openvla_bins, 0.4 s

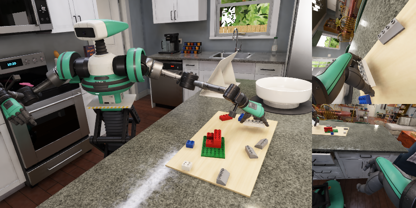R -565 77 987, 46 67 58, 57 28 -77, 31, tips 15 15 124, 15 79 125, 7 44 74, -10 40 66, -21 39 60. L 483 94 1053, 28 63 72, -89 -10 44, 71, tips 14 12 123, 15 -104 124, 6 -44 70, -10 -40 62, -21 -40 56. Base. Camera 1468, -7 -93 -36

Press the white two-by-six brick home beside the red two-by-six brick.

128 128 128 128 128 128 84 128 128 128 128 128 128 128 128 128 128 128 128 128 128 128 87 113 108 132 179 147 146 128 130 128 128 126 128 128 128 128 128 128 128 128 128 128 128 128 128
